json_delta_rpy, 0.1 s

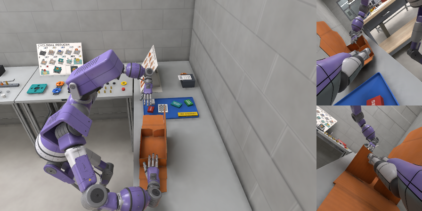R 438 -158 -4, 1 60 -80, 0 80 60, 30, tips 56 104 74, 26 143 97, 4 153 102, -17 146 97. L 394 414 84, 0 -21 -98, -1 98 -21, 29, tips 55 -104 74, 27 -143 97, 4 -153 102, -17 -142 101. Base. Camera 466 -899 1093, 1 78 -62, 100 -1 0

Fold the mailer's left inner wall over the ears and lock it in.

{"right": {"grip": 0.15}, "left": {"position": {"x": -3.2, "y": 1.3, "z": -11.4}, "rotation": {"roll": 1.4, "pitch": 0.1, "yaw": 2.0}, "grip": 0.31}}
